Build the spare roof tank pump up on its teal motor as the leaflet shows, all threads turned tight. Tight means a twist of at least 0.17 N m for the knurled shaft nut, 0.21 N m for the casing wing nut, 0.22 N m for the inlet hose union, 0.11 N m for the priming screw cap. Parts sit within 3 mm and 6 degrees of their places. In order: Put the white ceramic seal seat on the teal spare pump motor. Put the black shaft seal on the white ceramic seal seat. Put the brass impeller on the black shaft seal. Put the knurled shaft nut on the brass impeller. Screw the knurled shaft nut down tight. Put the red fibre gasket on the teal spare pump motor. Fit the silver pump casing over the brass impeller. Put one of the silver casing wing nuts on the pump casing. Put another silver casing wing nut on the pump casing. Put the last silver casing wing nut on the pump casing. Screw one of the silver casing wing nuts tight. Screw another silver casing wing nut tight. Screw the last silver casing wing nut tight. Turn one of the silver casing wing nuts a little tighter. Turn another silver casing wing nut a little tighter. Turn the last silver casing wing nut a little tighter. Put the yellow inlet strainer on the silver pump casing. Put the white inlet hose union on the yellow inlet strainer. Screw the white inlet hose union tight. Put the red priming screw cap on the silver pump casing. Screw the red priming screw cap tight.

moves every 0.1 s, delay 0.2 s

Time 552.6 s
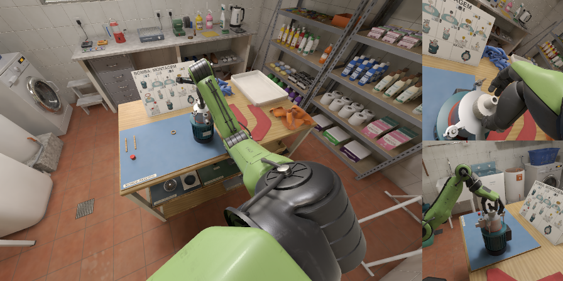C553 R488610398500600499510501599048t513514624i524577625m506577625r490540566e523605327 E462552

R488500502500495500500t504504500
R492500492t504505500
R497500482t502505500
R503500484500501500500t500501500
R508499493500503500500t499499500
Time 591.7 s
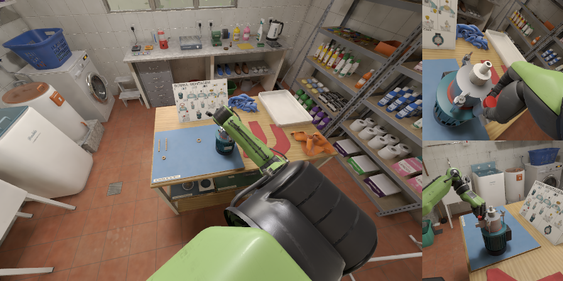C553 R525649381500600500566500575011t516529624i515565626m506545562r490543555e556618307 E462552

hold
Ri500503500m500499503r500499503
Ri500501499m500499507r500499505
Rm500498507r500499505
Rm500499507r500499506
Rm500500505r500499505
Rt500499500r500499504
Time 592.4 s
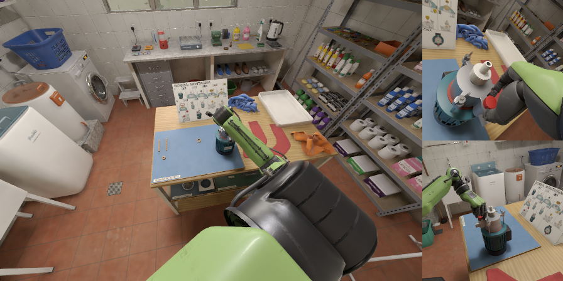C553 R525649381500600500566500575015t515526624i516569625m506543569r490542560e556618307 E462552

hold
Rm500500501r500500501
Rr500500501
R498499500500499500500
R492498500500495500500
R487497500500491500500
R492498498
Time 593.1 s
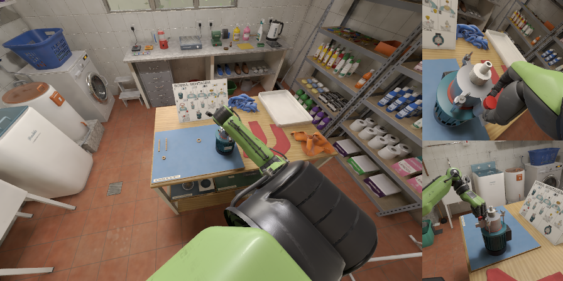C553 R525648381500600500566500576016t515525624i516569625m507543574r490540566e556618307 E462552

R501500495500501500500
R506500493500505500500
R507500492500506500500i499497500
R506500491500505500500
R506500492500505500500i499493499
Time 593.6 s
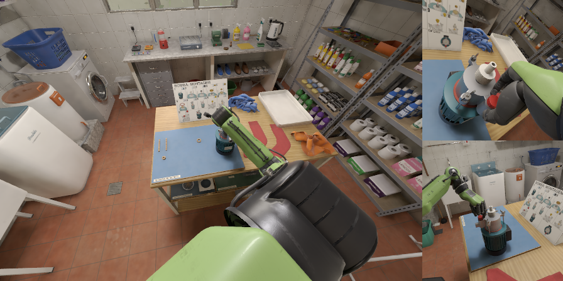C553 R523648380500600500562500579018t515525624i516572626m507543574r490540566e556618306 E462552

R509500501500509500500i500492499
R512500510500511500500i500492499
R507500512499505500500i500497500
R499500509500498500500i500501500
R495500507500494500500i500503500
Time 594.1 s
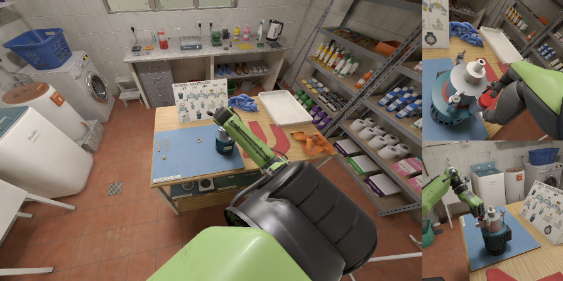C553 R527648380500600500572500569015t515525624i515567625m507543574r490540566e557617308 E462552

R495500506500494500500t502503500
R494500508500495500500t503504500
R494500508500495500500t503505499
R490500499500492500500t504506499
R488500488500491500500t502506499
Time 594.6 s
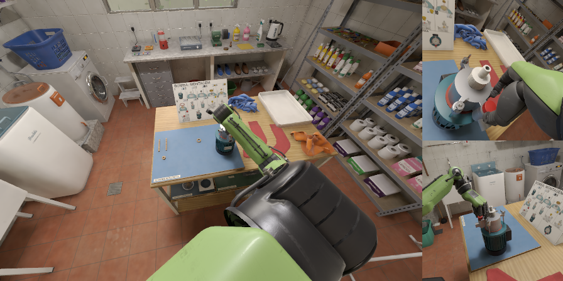C553 R525648384500600500567500574020t513521625i515569625m507543574r490540566e555617310 E462552

R494500486t500502500
R501499490501502500500t499499500
R505500493500505500500
R506501493499506500500i500496500
R506501492500505500500
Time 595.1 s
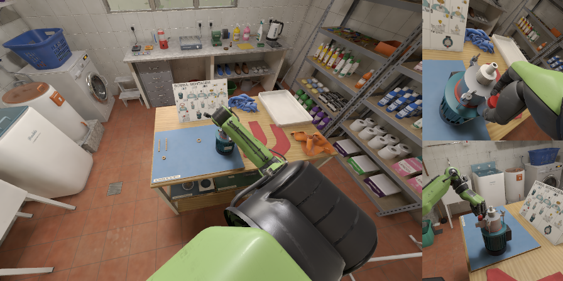C553 R522648381500600500560500580016t516526624i515572626m507543574r490540566e556619307 E462552

R506500491500505500500i500493499
R510500500500509500500i500492499
R512499511500511500500i500492499
R506500513499505500500i500498499
R498500509499498500500i500502500
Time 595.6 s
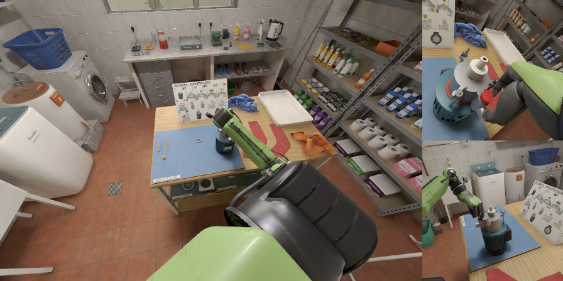C553 R526648379500600500569500572016t515525624i515569625m507543574r490540566e557618307 E462552

R495500507500494500500t501501500
R495499507501494500500
R495499508501495500500t503504500
R494500507500495500500t504505500
R489501499500492500500t504507500
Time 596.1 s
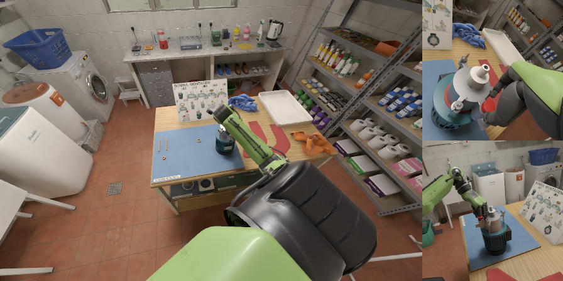C553 R526648383500600500568500573020t513521624i515568625m507543574r490540566e555617309 E462552

R487501489500491500500t503507500
R494500487t500502500
R502499490500502500500t499499500
R505500493500505500500t499498500
R506500493500506500500t499498500
